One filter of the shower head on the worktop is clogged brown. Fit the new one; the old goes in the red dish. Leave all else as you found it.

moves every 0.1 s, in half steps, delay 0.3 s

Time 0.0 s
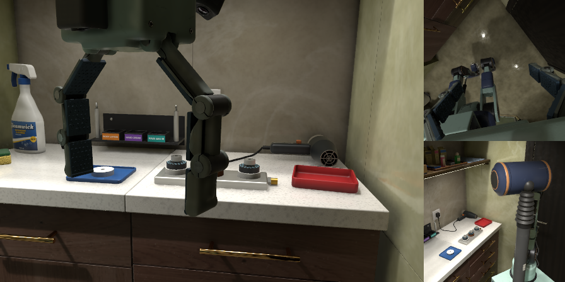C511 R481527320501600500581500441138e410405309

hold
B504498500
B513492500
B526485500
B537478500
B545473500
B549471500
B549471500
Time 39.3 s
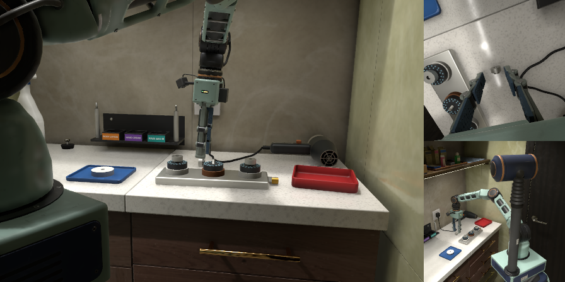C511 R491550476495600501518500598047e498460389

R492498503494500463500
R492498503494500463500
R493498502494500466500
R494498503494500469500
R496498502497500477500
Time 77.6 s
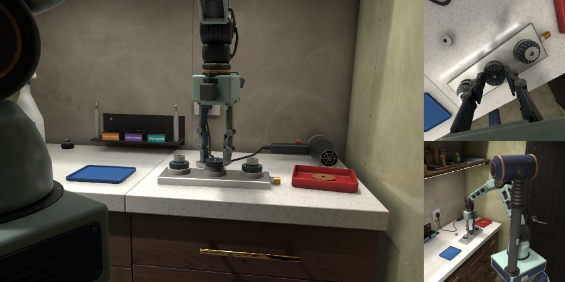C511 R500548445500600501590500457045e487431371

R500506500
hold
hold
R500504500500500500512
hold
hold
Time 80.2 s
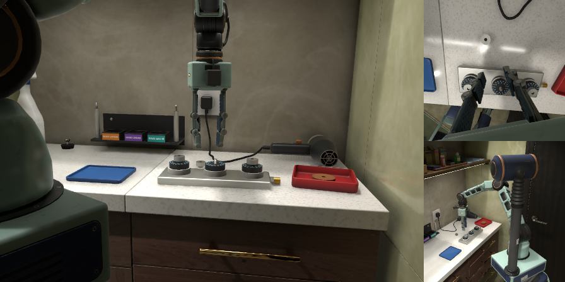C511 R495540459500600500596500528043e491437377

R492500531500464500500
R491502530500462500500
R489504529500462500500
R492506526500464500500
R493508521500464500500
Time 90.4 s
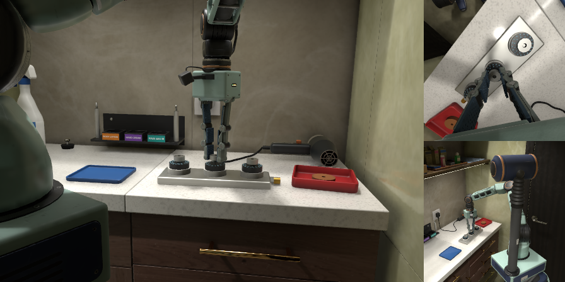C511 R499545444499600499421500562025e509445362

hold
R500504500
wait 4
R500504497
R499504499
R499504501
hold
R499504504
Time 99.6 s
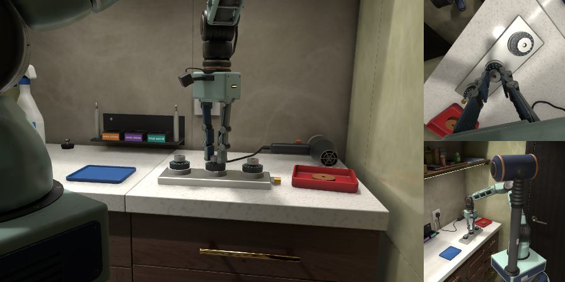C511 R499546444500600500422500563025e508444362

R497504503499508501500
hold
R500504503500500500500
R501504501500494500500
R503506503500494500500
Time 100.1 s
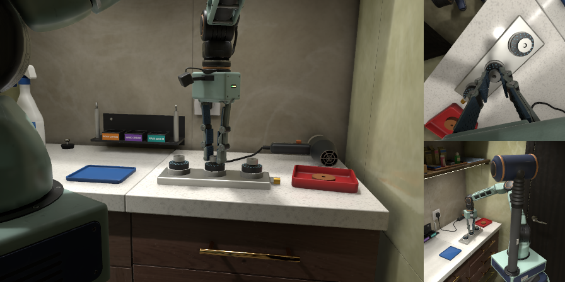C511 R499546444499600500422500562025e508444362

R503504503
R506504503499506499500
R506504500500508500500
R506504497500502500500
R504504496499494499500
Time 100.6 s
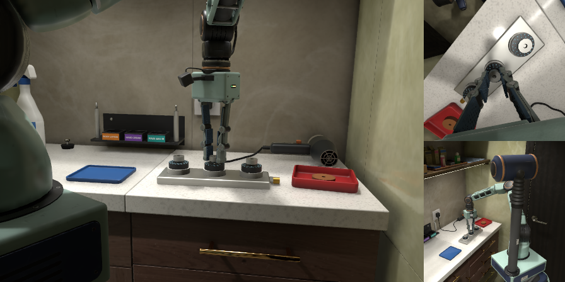C511 R499546445499600500420500560025e508445363

R503504494499492499500
R503506494500498500500
R500504494500506500500
R498504496499508499500
R497504497
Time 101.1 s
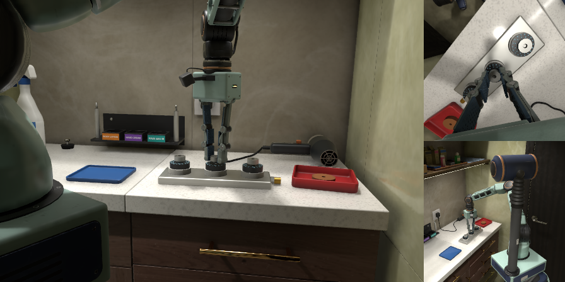C511 R499546444500600500420500560025e509444362

R496504499500496500500
R496506502499492501500
R494504503
R496504504500502500500
R497504503500508500500
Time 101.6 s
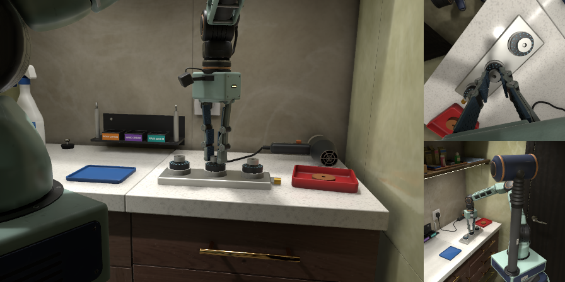C511 R499546444500600500422500562025e508444362

R500504503
R502504504500498500500
R503504503500494500500
R503504503500494500500
R506504503500500500500
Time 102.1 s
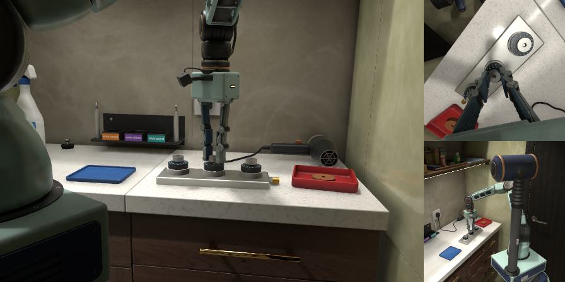C511 R498546444499600500422500563025e508444363

R506504503500506500500
R506504500500508500500
R503504497500502500500
R504504496500494500500
R504504496499492499500
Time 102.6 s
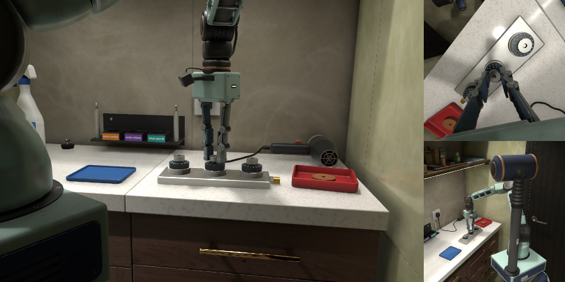C511 R499546445499600500421500562025e508445363

R504506496499498499500
R503504497500506500500
R503504494500508500500
hold
R501506496500496500500
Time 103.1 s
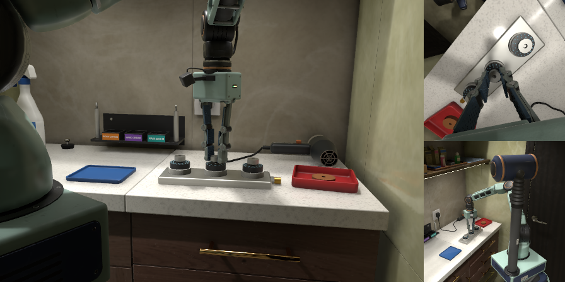C511 R499546445500600500420500560025e508444363

R499504499499492499500
hold
R497504497500504500500
R496504499500508500500
R494504500499504501500
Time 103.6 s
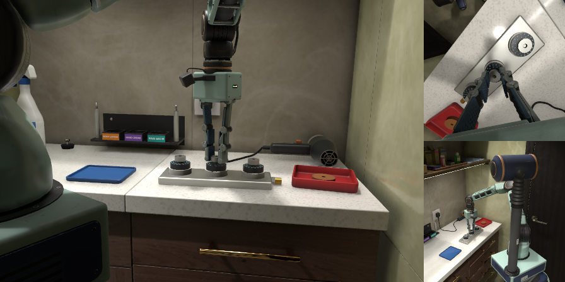C511 R500546444500600500421500561025e508444362

R496504502499496501500
R497504503500492500500
R497504503
R494504503500502500500
R497504503500506500500
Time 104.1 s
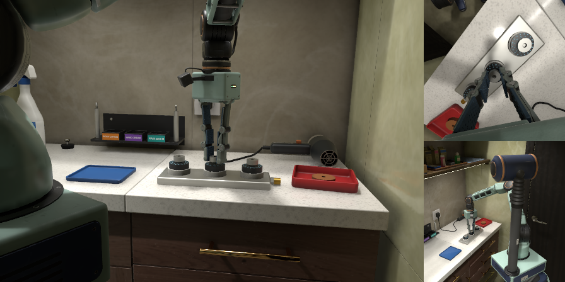C511 R499546444500600500422500562025e508444362

R499504504500506500500
R500504503500500500500
R501504501500494500500
R503504503500494500500
R502504504500500500500
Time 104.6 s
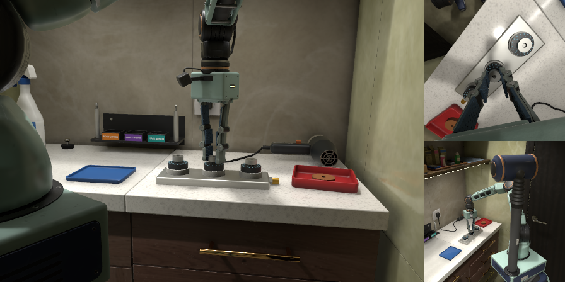C511 R498546444500600500422500563025e508444363

R503504506500506500500
R503504503500506500500
hold
R503504500500496500500
R504504501500492500500
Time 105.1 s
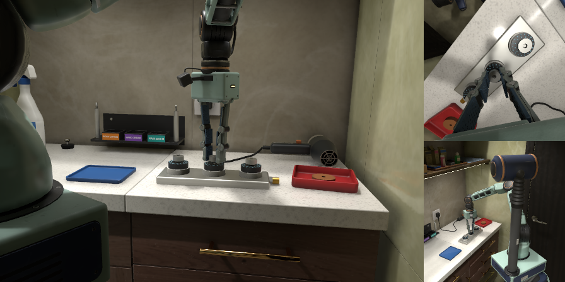C511 R498546445500600500422500562025e508444363

R504504501500496500500
R503504500500504500500
R504504498500508500500
R504504498500504500500
R504504496500496500500
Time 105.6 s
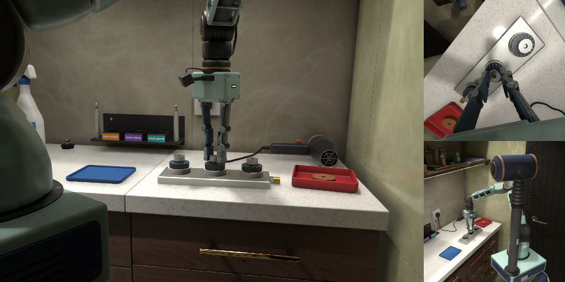C511 R499546445500600500420500560025e508444363

R503504497500492500500
R503504497
R503504497500504500500
R503504497500508500500
hold
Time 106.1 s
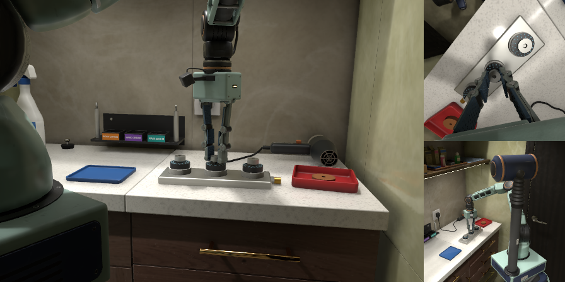C511 R500546445500600500420500560025e508444363

R501504496499498499500
R498504496499494499500
hold
R499504499499500501500
R499504499499506501500
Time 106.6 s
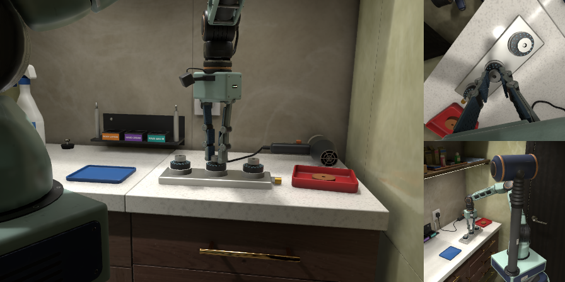C511 R500546444500600500421500562025e508444363

R494504500500506500500
R494504500500500500500
R496504502
hold
hold
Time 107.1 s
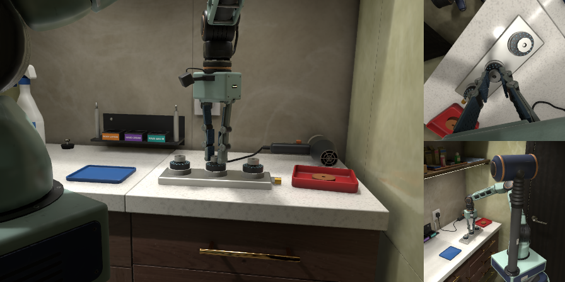C511 R499546444500600500422500563025e508443363

R499504501500544500500
R499504501500592500500
R500504500501610499500
R500504500501610499500
R500504500501612499500
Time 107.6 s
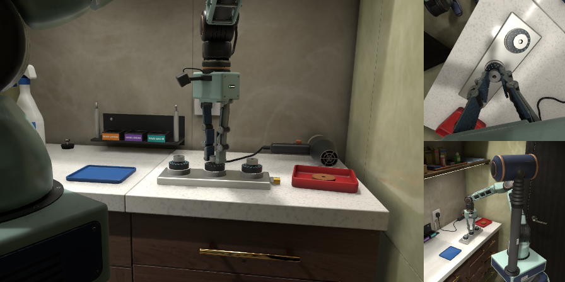C511 R499546444499600500438500578025e507442363

R500504500499612499500e472480512
R500502500499612499500
R501502499501610499500
R500502497500610497500
R500502497500612497500
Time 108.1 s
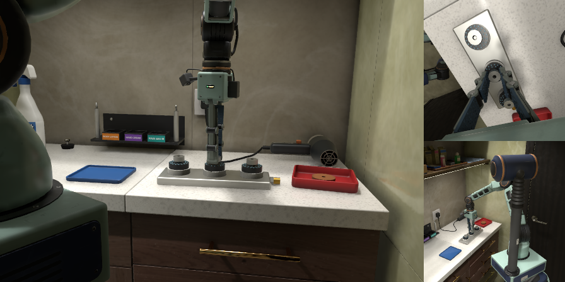C511 R499546444499600500536500593025e498435366

R500502500501612499500
R500502500501612499500
R500502500501610499500e471490513
R500502500500610497500
R497502500500610497500
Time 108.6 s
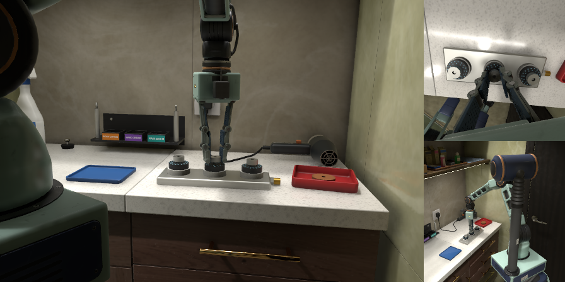C511 R499546444500600501599500515025e489430369

R497502500501610499500
R500502500501608499500
R500500500500612500500
R500500500500612500500
R500500500500608497500
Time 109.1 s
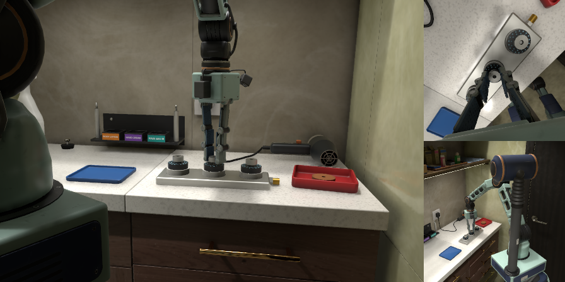C511 R499547444500600501563500423025e480427373

R500500500500608497500e478498512
R499500501501608499500
R501500501501610499500
R501500501501608499500
R501500501501610499500
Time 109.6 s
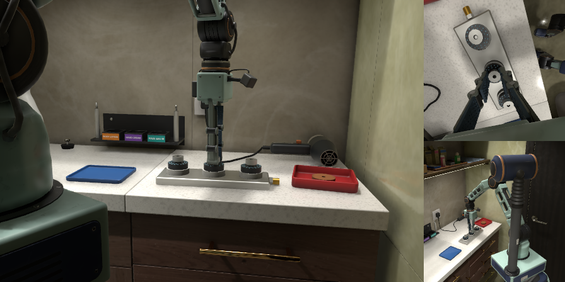C511 R499547443500600500464500407025e473426376

R500500500500610497500
R500500500500612497500
R500500500500600497500
R500500500500562497500
hold
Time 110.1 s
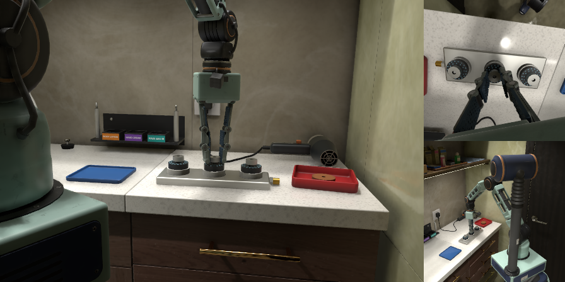C511 R499547443499600499401499485025e465426380

R501500501500502497500
hold
R501500501500500500512
R500500500500496500500
R500500500500486500500
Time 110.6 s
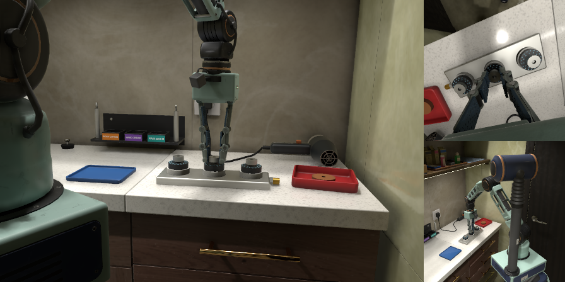C511 R499547443500600500403500523025e461427382

R499500499500448500500
R500502500500410500500
R500502500500396500500e531498485
R500502500500392500500
R501500499499392501500
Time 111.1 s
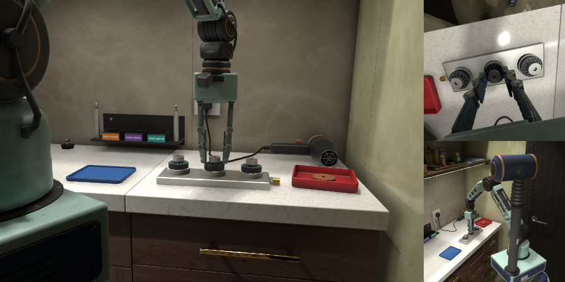C511 R499547443500600500400500496037e463427382

R499502499499394501500
R500502500499392501500
R500502500500390500500
R500502500500390500500
R499502499499394501500e534504485
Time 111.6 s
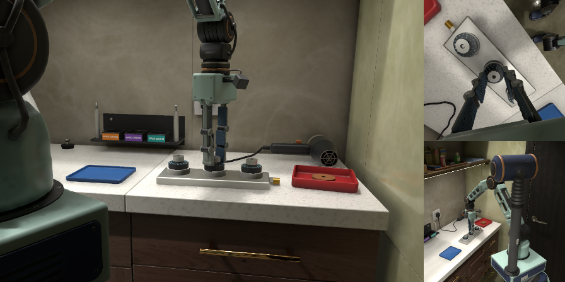C511 R499547444501600499452500412037e470426378

R500502500499392501500
R503502500499394501500
R500502500499390501500
R500502500499390501500
R499502499499392501500
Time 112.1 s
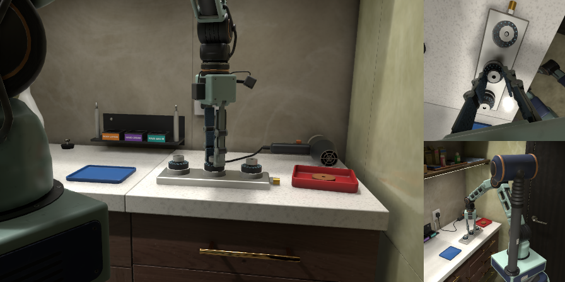C511 R499548444501600500550500413037e478427374

R499504499499392501500
R500504500499394501500e538516486
R500504500499394501500
R500504500499390501500
R499506499499390501500
